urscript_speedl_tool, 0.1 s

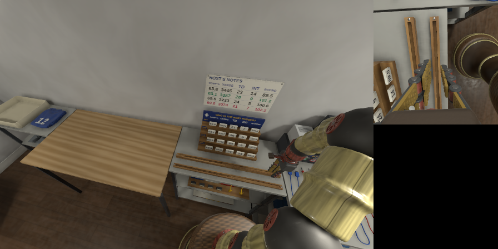R 503 812 357, 1 100 2, -22 2 -97, 20. Base. Camera 992, 0 74 67, 100 0 0

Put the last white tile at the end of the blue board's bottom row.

halt
